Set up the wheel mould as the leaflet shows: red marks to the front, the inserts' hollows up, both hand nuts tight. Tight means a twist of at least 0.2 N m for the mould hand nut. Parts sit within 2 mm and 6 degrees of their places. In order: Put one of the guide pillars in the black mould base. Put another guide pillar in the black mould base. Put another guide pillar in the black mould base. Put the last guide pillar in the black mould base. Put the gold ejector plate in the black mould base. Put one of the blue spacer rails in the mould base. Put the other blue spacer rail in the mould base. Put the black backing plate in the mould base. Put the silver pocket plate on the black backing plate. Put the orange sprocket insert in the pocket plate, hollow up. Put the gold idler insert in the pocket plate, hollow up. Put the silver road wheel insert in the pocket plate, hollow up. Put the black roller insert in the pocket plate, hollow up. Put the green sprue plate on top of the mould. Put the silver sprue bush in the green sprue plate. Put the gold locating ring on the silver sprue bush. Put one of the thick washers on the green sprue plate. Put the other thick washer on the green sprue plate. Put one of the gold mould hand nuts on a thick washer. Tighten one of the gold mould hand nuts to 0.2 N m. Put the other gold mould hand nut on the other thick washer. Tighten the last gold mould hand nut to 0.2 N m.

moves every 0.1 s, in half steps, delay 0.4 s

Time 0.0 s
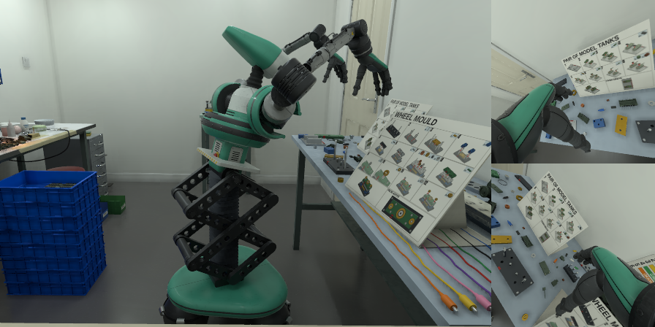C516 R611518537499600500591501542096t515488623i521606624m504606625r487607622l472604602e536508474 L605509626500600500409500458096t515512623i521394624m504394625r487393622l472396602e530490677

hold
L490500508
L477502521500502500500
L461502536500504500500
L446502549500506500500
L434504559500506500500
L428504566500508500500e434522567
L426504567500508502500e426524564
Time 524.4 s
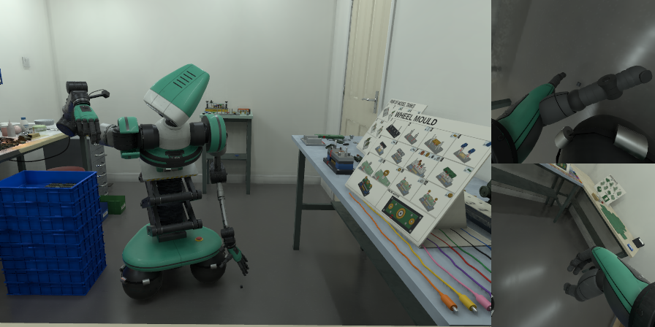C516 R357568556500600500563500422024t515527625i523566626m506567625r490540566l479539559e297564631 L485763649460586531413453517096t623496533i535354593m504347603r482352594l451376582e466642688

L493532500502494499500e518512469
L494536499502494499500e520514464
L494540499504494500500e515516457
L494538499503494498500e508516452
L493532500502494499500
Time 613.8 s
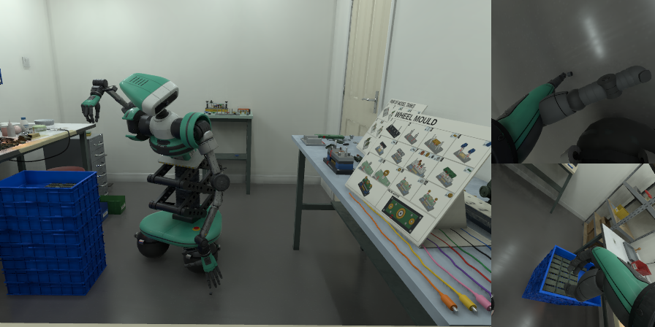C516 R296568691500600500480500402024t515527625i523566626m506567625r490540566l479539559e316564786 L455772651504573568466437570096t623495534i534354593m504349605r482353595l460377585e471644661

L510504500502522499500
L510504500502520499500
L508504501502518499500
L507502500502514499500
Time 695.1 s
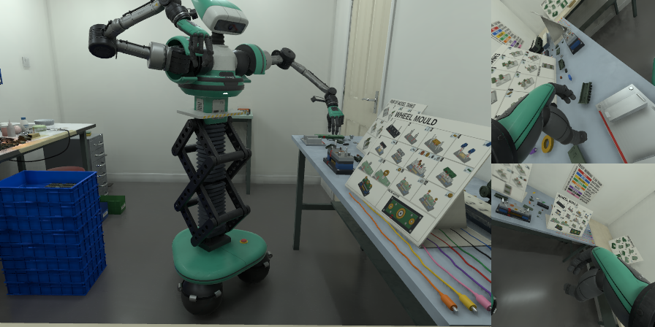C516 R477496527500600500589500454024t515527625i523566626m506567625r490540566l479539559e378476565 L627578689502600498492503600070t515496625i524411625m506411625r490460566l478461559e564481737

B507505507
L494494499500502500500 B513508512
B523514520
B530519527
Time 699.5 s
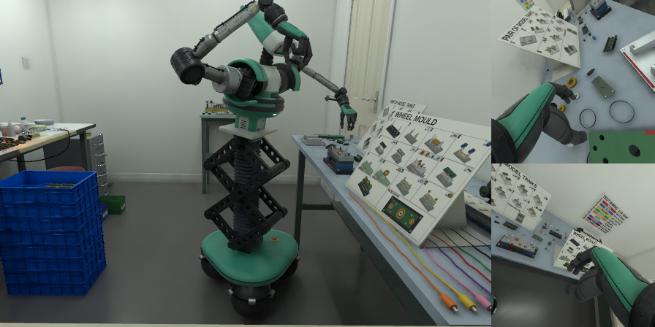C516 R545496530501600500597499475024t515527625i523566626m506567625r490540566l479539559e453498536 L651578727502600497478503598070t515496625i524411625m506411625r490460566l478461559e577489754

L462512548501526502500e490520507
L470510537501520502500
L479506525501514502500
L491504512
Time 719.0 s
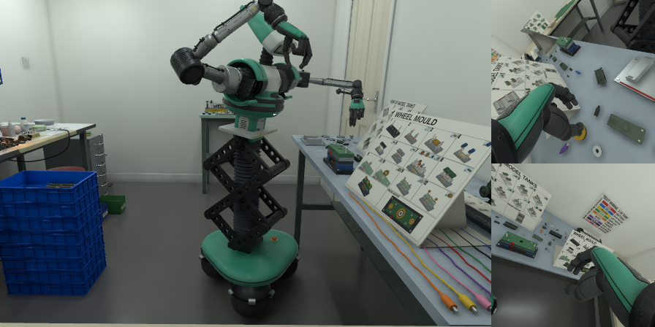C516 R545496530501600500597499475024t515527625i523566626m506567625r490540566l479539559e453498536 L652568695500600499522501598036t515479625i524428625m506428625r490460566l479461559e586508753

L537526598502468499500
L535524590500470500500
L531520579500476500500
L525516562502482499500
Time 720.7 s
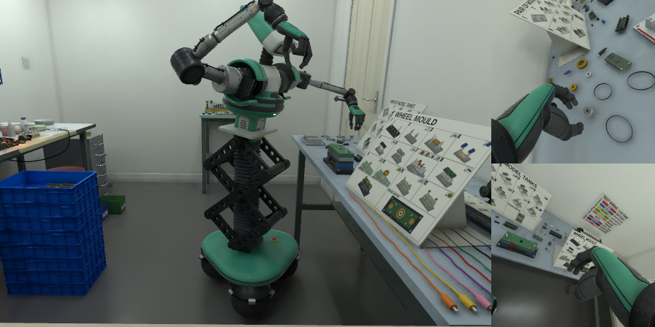C516 R545496530501600500597499475024t515527625i523566626m506567625r490540566l479539559e453498536 L669580738500600500473500596036t515479625i524428625m506428625r490460566l479461559e588509753

L501536497
L500528500
L500518500
hold
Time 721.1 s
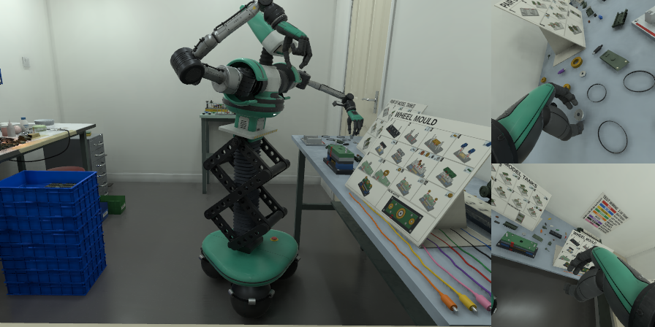C516 R545496530501600500597499475024t515527625i523566626m506567625r490540566l479539559e453498536 L667589736500600500473500596036t515479625i524428625m506428625r490460566l479461559e588510753

L497506499
hold
hold
L500490500
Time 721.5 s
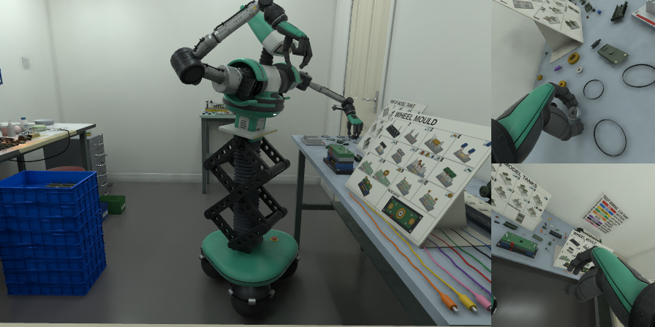C516 R545496530501600500597499475024t515527625i523566626m506567625r490540566l479539559e453498536 L667593736500600500472500596037t515479625i524428625m506428625r490460566l479461559e589511752

L500478500t501499500
L500480500500500500500
L500490500
hold
hold
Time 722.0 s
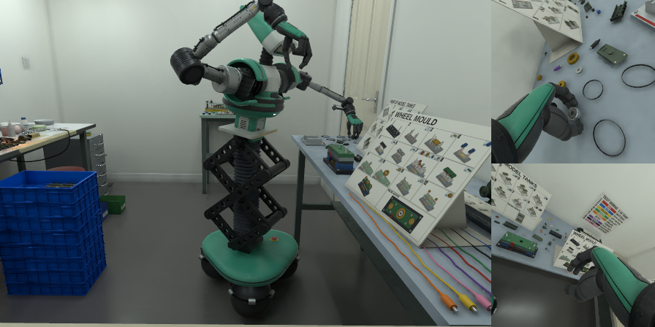C516 R545496530501600500597499475024t515527625i523566626m506567625r490540566l479539559e453498536 L667592736500600500473500596036t515479625i524428625m506428625r490460566l479461559e588510752

Lt500497500i500502501m500503500
Lt500495500i500504501m500505500
Li500505500m500505500
Lt500495500i500507500m500505500
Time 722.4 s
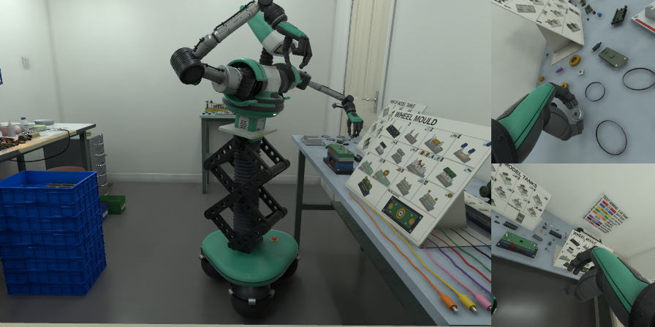C516 R545496530501600500597499475024t515527625i523566626m506567625r490540566l479539559e453498536 L667590736500600500473500596036t515478624i524428625m506428625r490460566l479461559e588510752

Lt500496500i500507500m500505500
Lt500496500i500506500m500505500
Lt499500500i500502500m500506500
Li500501499m500506500
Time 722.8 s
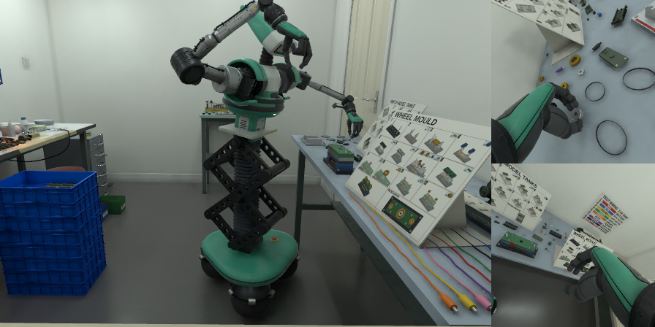C516 R545496530501600500597499475024t515527625i523566626m506567625r490540566l479539559e453498536 L667590736500600500473500596026t515473624i524433626m506433626r490460566l479461559e588510752

Lt500497499i500504499m500501499
Lt501491498i499505499m500501499r500500499l500499499
Lt501488497i499506499m500502498r500500497l501500497
Ll501499497
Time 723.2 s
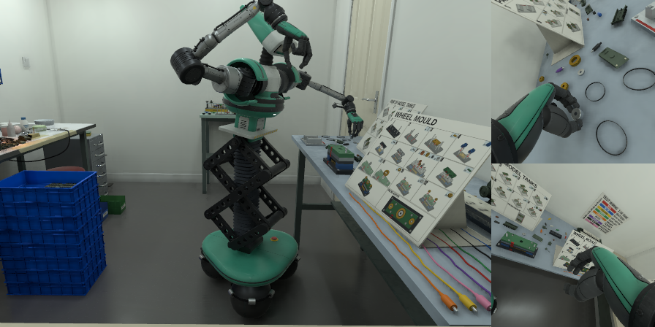C516 R545496530501600500597499475024t515527625i523566626m506567625r490540566l479539559e453498536 L667590736500600500473500596021t515474625i524436626m506439626r490460566l479461559e588510752

Lt501490498r500500497
Lm500504498r500500497l501499498
Li499507498l500500498
L500496500r500500497l500500498
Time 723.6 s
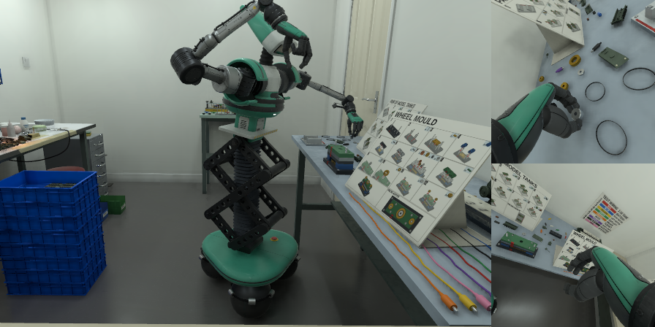C516 R545496530501600500597499475024t515527625i523566626m506567625r490540566l479539559e453498536 L667590736500600500473500596019t515471624i524437626m506438625r490460564l479461557e588510752

L500480500t502490498r500500497l500500498
L498462496t502489497l500499498
L495450482r500499497l500499498
L493446463t501488497l500499498
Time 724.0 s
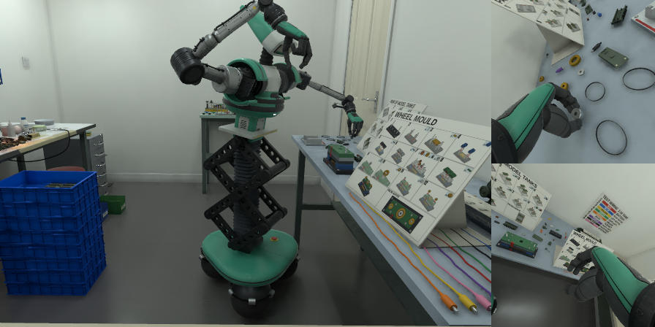C516 R545496530501600500597499475024t515527625i523566626m506567625r490540566l479539559e453498536 L667589736500600500473500596019t515472625i524437626m506439625r490460561l479460555e588510752

L490460431t501487497i498508498m500505499
L485476406r500499499l500499499
L482486396m500505498
L483488393t502488497r500499499e496502502
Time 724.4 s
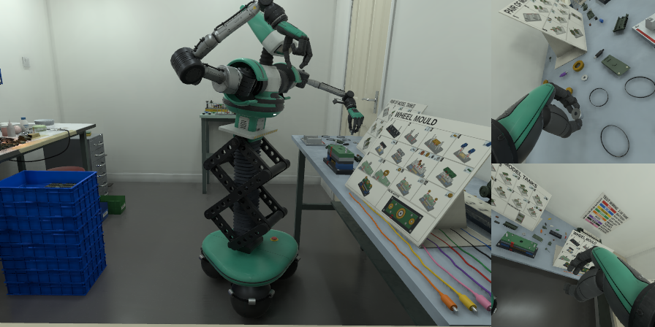C516 R545496530501600500597499475024t515527625i523566626m506567625r490540566l479539559e453498536 L666580732500600500473500596019t515471624i524437626m506439625r490459557l478459552e584507754

L482490391498500501500
L482490391
L480494392r499499499
L480492392
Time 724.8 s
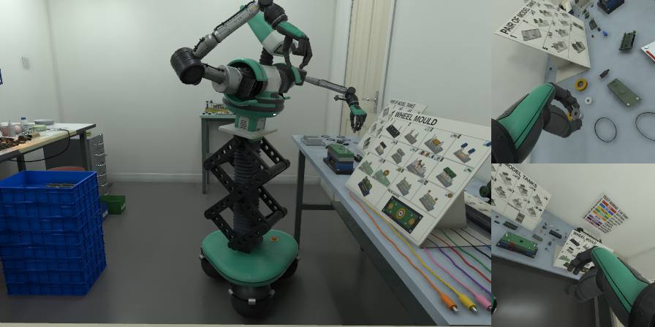C516 R545496530501600500597500475024t515527625i523566626m506567625r490540566l479539559e453498536 L662576710500600501473499596018t515471625i524437626m506439625r490458557l478458551e582505755

L480490392
L479490395
L477490394
L474490394
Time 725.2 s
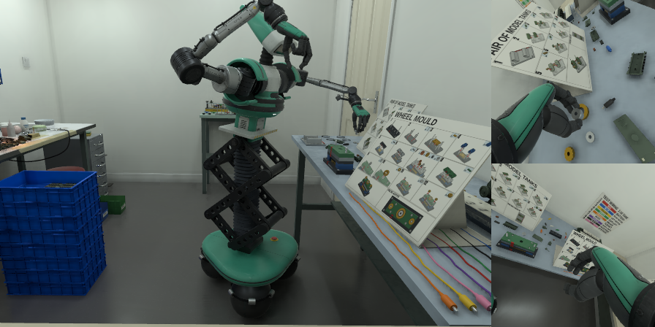C516 R545496530501600500597500475024t515527625i523566626m506567625r490540566l479539559e453498536 L658575687500600500473500596018t515471625i524437626m506439625r490458556l478458551e586507754

L470490395
L467490397
L462488397
L458488398
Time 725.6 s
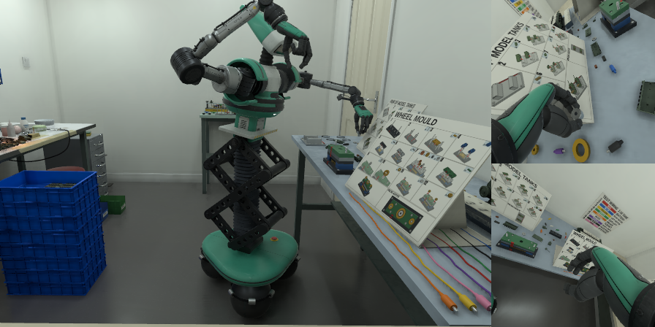C516 R545496530501600500597499475024t515527625i523566626m506567625r490540566l479539559e453498536 L652573664500600500473500596018t515471625i524437626m506439625r489457556l478458551e593511749

L456488399
L454490402e549528444
L450488404e547524440
L446488404500500500500e547524431
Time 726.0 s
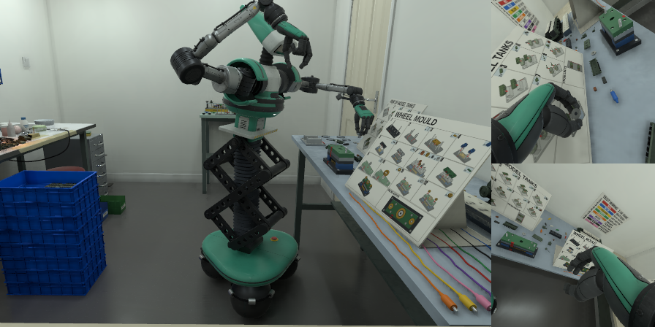C516 R545496530501600500597499475024t515527625i523566626m506567625r490540566l479539559e453498536 L644571642500600500473500596018t515471625i524437626m506439625r489457556l478458551e603518741

L444488405
L443488408
L441486409
L441488409
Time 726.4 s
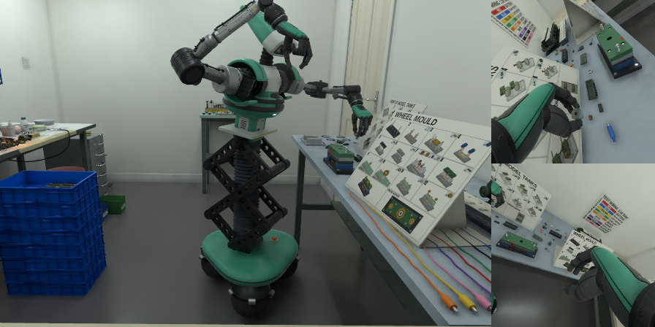C516 R545496530501600500597499475024t515527625i523566626m506567625r490540566l479539559e454498535 L633568621500600500473500596018t515471625i524437626m506439625r489457556l478458551e613524728

L441488409
L441488409e520506398
L441488409e514500397
L442488411
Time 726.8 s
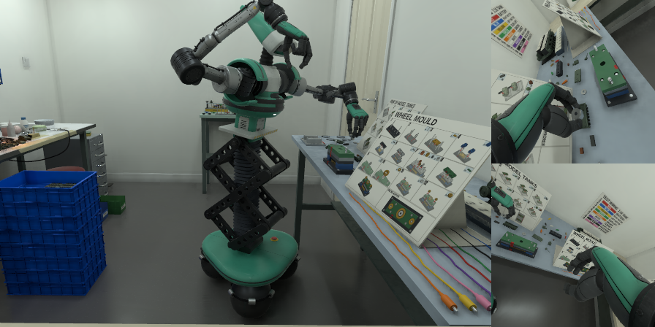C516 R545496530501600500597499475024t515527625i523566626m506567625r490540566l479539559e454498535 L621566602500600500473500596018t515471625i524437626m506439625r489457556l478458551e621530709

L446494418
L456502431
L474520460
L490530485m499503498
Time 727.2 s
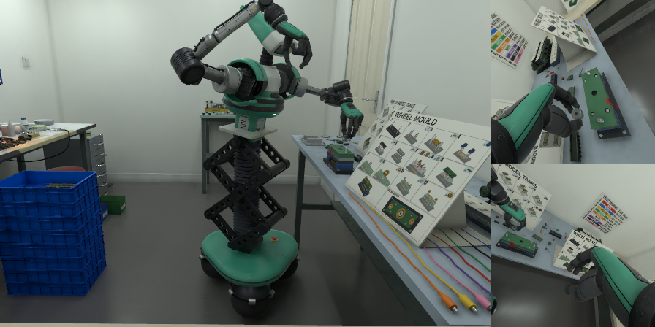C516 R545496530501600500597500475024t515527625i523566626m506567625r490540566l479539559e454498535 L608564582500600501473499596018t516471625i524437626m506439625r489457556l478458551e624531686

L499522498
hold
hold
hold
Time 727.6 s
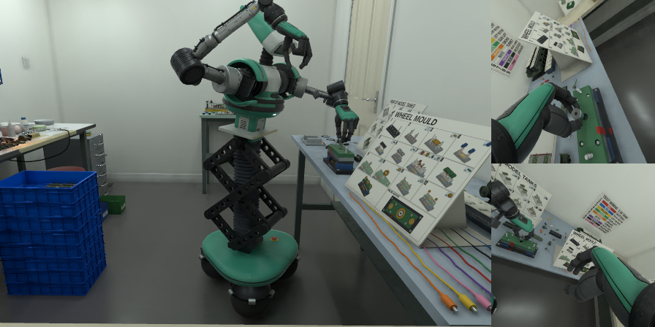C516 R545496530501600500597500475024t515527625i523566626m506567625r490540566l479539559e454498535 L601567572500600500473500596018t516471625i524437626m506439625r489457556l478458551e622533675

hold
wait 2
L499500503497500504500
L500500504496500509500
L502500504496500509500t501487496m501503499
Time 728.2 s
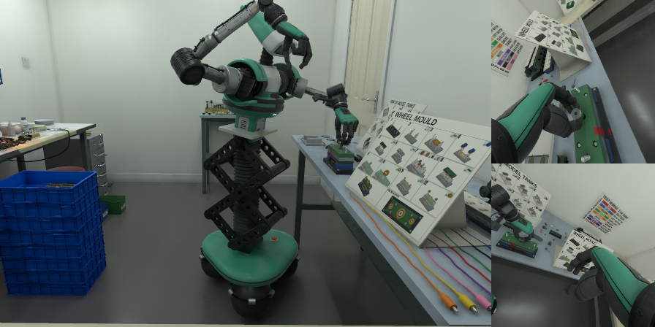C516 R545496530501600500597499475024t515527625i523566626m506567625r490540566l479539559e454498535 L601568572500600500473500596018t515471625i524437626m505439625r489457556l478458551e622533676

L501500502497500506500
L500502500
L498504501
L500506500
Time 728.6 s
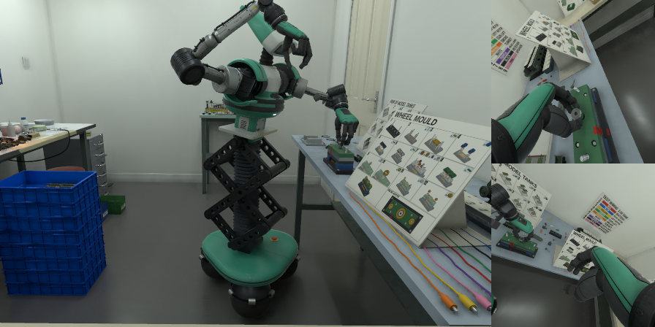C516 R545496530501600500597499475024t515527625i523566626m506567625r490540566l479539559e454498535 L601568573495600498473501596018t515471625i524437626m506439625r489457556l478458551e622535678

L500506500
L501506502
L501504502
L500502500
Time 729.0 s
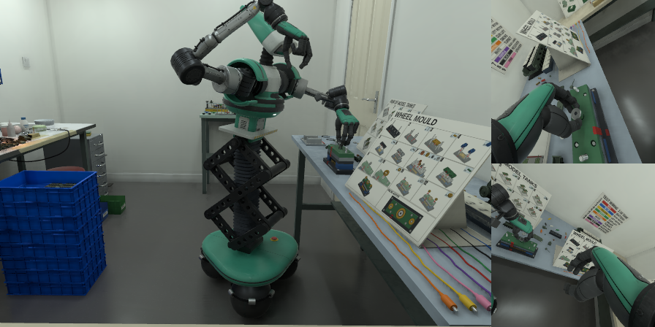C516 R545496530501600500597499475024t515527625i523566626m506567625r490540566l479539559e454498535 L601569573494600497473501596018t515471624i524437626m506438625r489457556l478458551e622535678

hold
hold
hold
hold
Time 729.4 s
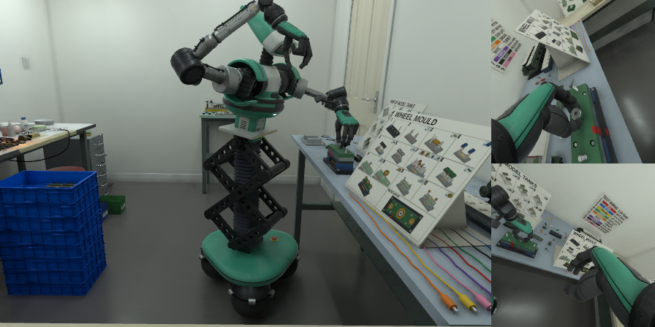C516 R545496530501600500597499475024t515527625i523566626m506567625r490540566l479539559e454498535 L601571573494600497473501596018t515471624i524437626m507438625r489457556l478458551e622536679

hold
hold
L500506500
L500514500
L501512502
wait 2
Lt502488497i499509497m499504499
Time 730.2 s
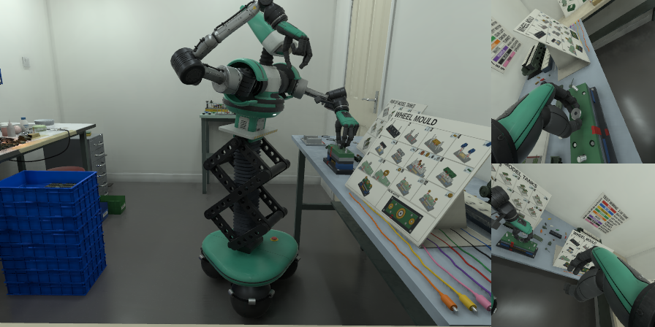C516 R545496530501600500597499475024t515527625i523566626m506567625r490540566l479539559e454498535 L601572573494600497473501596018t515471624i524437626m507438625r489457556l478458551e621537679

hold
hold
hold
Lt501494499i499505499m500501500
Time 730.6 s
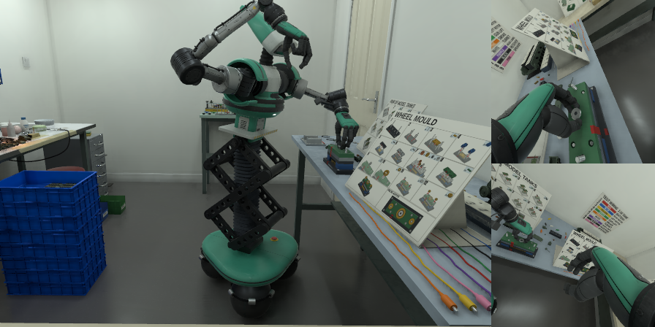C516 R545496530501600500597499475024t515527625i523566626m506567625r490540566l479539559e454498535 L601572573494600497473501596018t515471624i524437626m506438625r489457556l478458551e621537679

Lt499500500i499500500m501500500
Lt500501500i500499500m500499500
Lt500501500i500498500m500498500
Lt500502500i500498500m500497500
Lt500503500i500497500m500496500
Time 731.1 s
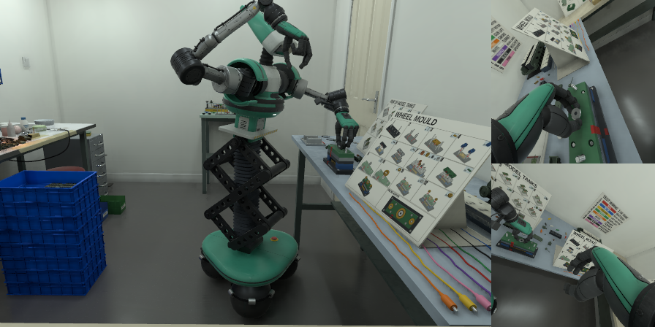C516 R545496530501600500597499475024t515527625i523566626m506567625r490540566l479539559e454498535 L601572573494600497473501596019t515471624i525437626m506439625r489457556l478458551e621537679

Lt500508500i499491499m500491500r500500503l501502502
Lt500509500m500493500r500501503l500501503
Lt500508500i499496499r500502507l501502506
Lt500505500r500501504l500500504
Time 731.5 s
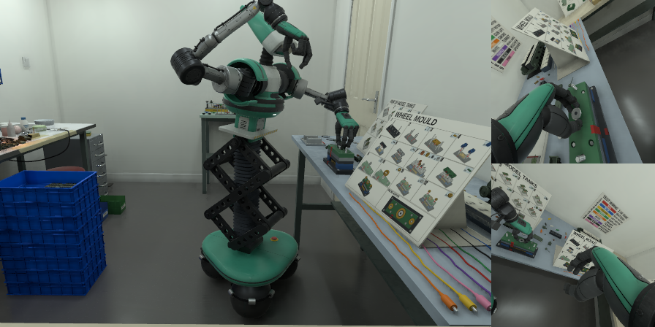C516 R545496530501600500597499475024t515527625i523566626m506567625r490540566l479539559e454498535 L601572573494600497473501596023t515473624i525434626m506436625r489457556l478458551e621537679

Li500502500m501498500l500500502
Lt500498500i500499500m500499500r500501504l501501503
Lt500490499i500502500m500503500r500501503l501501502
Lt501481497i499506499m500508498r501500500l501500500
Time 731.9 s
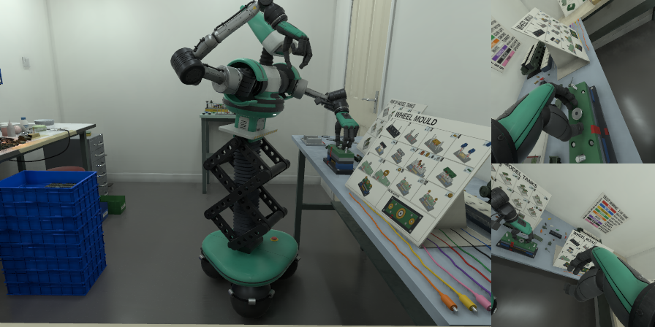C516 R545496530501600500597499475024t515527625i523566626m506567625r490540566l479539559e454498535 L602573573494600497473501596038t515481624i524427625m506429625r490459561l478460555e621537679

Lt502474493i499511497m500512496r500500497l501500497
Lt500504501i500499501m500497501r500500502l500500501
L499500498t500510502r500500502l500500502
L499490498t499516502i501491501m500487502r500500502
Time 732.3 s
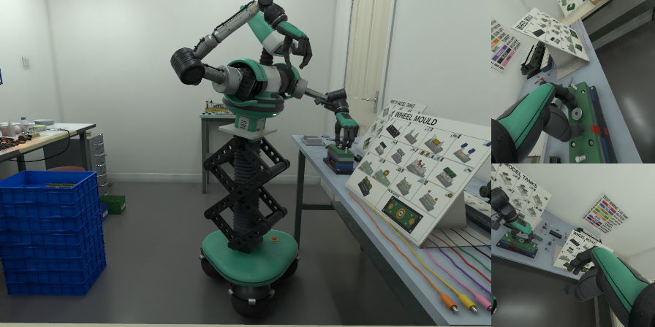C516 R545496530501600500597499475024t515527625i523566626m506567625r490540566l479539559e454498535 L601573573494600497473501596033t515477624i523428625m506430625r490460565l479461558e621537679

L499472498t500518501i501489500m500486501r500500501l500500501
L505456509500498500500t500515500i500488500m500486500e508474502
L512452526500494500500t500508500m500492500
L525462550500488500500t500502500
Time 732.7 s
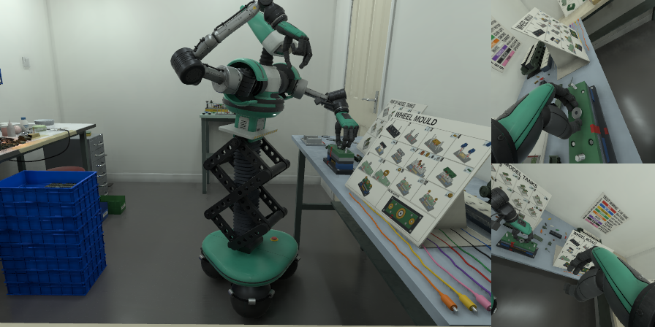C516 R545496530501600500597499475024t515527625i523566626m506567625r490540566l479539559e454498535 L601572573494600497473501596031t515476624i523429626m506430625r490460565l479461559e621537679

L537478573502482499500
L546488589502478499500
L548494592502476499500
L549494594502476499500e490484594
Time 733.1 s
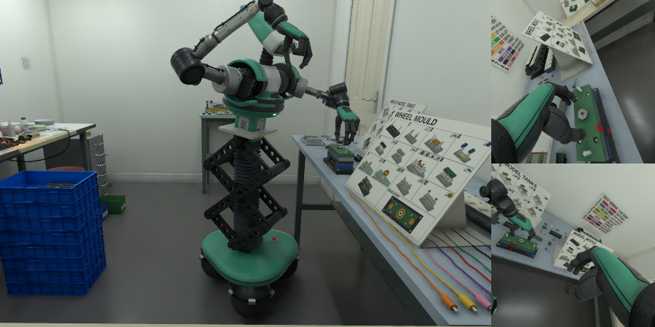C516 R545496530501600500597499475024t515527625i523566626m506567625r490540566l479539559e454498535 L603564576494600497470501595061t515492625i524417626m506416625r490460566l478461559e623532683

L549494594502476499500e484478595
L549494594502476499500
L549494594502476499500
L549494594502478499500
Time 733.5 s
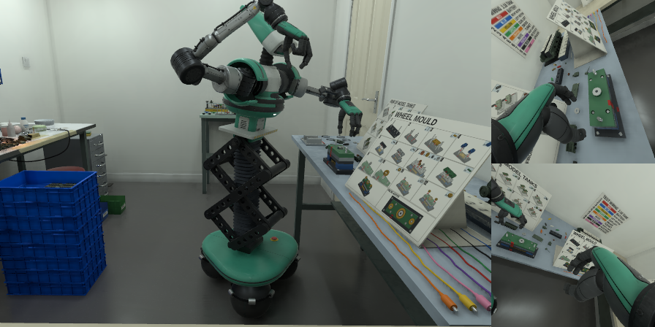C516 R545496530501600500597499475024t515527625i523566626m506567625r490540566l479539559e454498535 L613562595496600497454501589060t515491625i523416626m506416625r490460566l478461559e622530703

L549494594502478499500
L549494594503476501500
L549494594503476501500
L548494592502476499500
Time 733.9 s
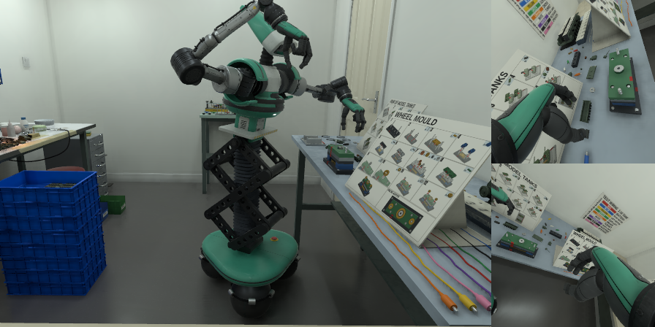C516 R545496530501600500597499475024t515527625i523566626m506567625r490540566l479539559e454498535 L624560615497600496439501579060t515491625i523416626m506416625r490460566l478461559e616525723

L548494592502476499500
L551492593502476499500
L549494594502476499500
L549494594502476499500
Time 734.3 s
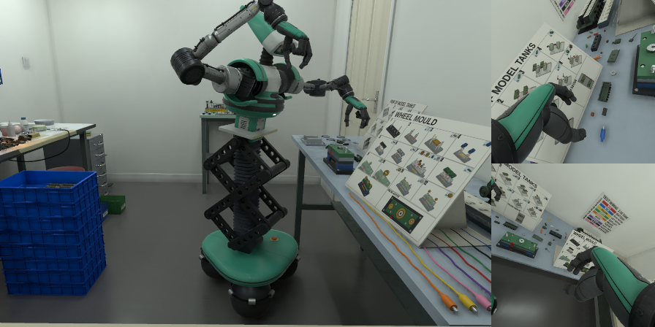C516 R545496530501600500597499475024t515527625i523566626m506567625r490540566l479539559e454498535 L635559635498600497426501568060t515491625i523416626m506416625r490460566l478461559e605518739

L549492594502478499500
L548494592502478499500
L548494592503476501500e462482518
L548502592503476501500e466488516
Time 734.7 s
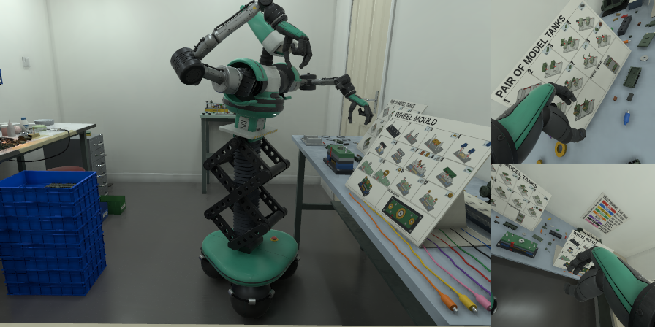C516 R545496530501600500597499475024t515527625i523566626m506567625r490540566l479539559e454498535 L646558655499600498415501553060t515491625i523416626m506416625r490460566l478461559e593510750

L547514591502476499500e473488510
L539538576504480498500e481492508
L528568555502486499500
L517584532502492499500
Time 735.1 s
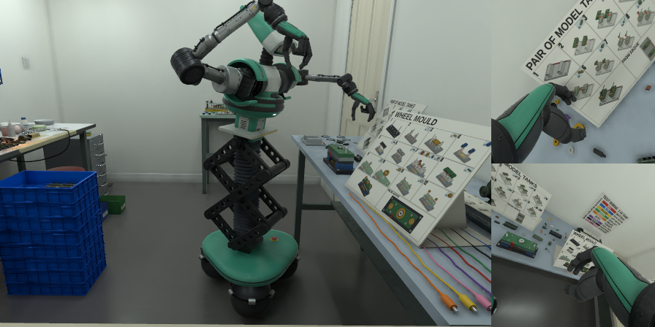C516 R545496530501600500597499475024t515527625i523566626m506567625r490540566l479539559e454498535 L657557675500600499407500538060t515491625i523416626m506416625r490460566l478461559e584505754

L507586512
L501572502
L499554498
L499532498
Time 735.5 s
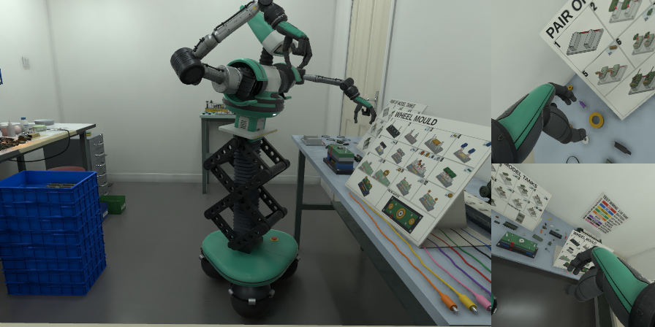C516 R545496530501600500597499475024t515527625i523566626m506567625r490540566l479539559e454498535 L665567689500600500403500525060t515491625i523416626m506416625r490460566l478461559e582504755

L499514498
L500502500
hold
hold
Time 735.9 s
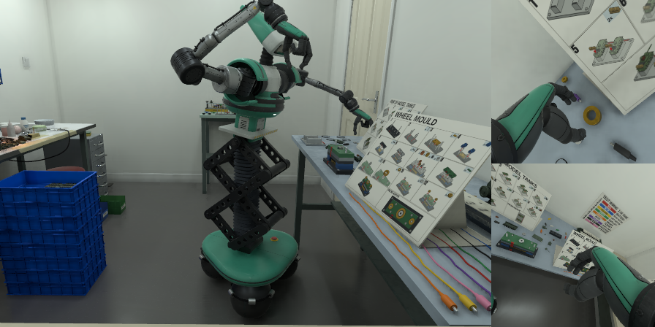C516 R545496530501600500597499475024t515527625i523566626m506567625r490540566l479539559e454498535 L665581690500600500403500525060t515491625i523416626m506416625r490460566l478461559e585506754

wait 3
L498516488
L497532477
L498540480
L500538488
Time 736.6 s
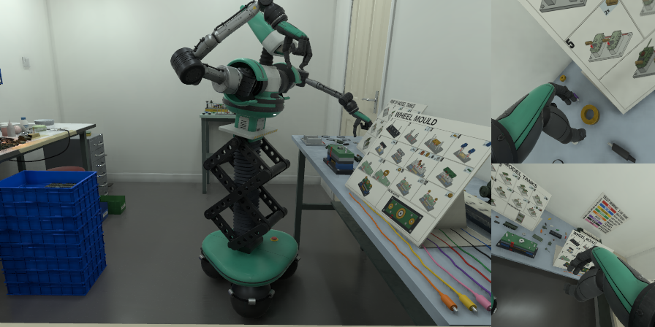C516 R545496530501600500597499475024t515527625i523566626m506567625r490540566l479539559e454498535 L665582690500600500403500525060t515491625i523416626m506416625r490460566l478461559e585506754

L499530494
L499522498
L500512500
hold
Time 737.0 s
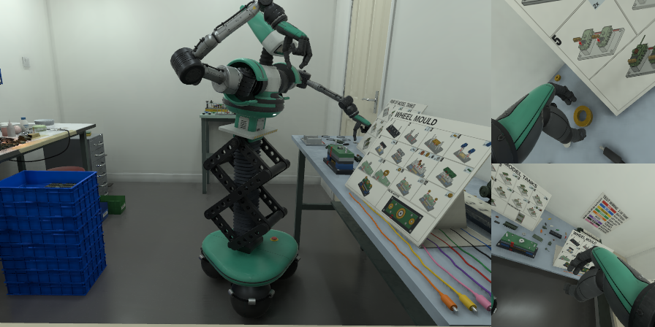C516 R545496530501600500597499475024t515527625i523566626m506567625r490540566l479539559e454498535 L665589686500600500403500525060t515491625i523416626m506416625r490460566l478461559e589510752

hold
Lt500498500i500502500m500503500
Lt500496500i500504500m500505500
Lm500505500
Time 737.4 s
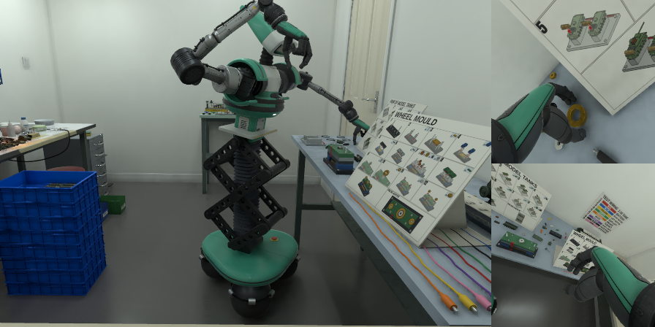C516 R545496530501600500597499475024t515527625i523566626m506567625r490540566l479539559e454498535 L665593686500600500403500525060t515491625i523416626m506416625r490460566l478461559e590510751

Li500504500m500505500
Li500505500m500505500
Lt501496500i500505500m500505500
Lt501501500i500506500m500505500
Li500506500m500505500
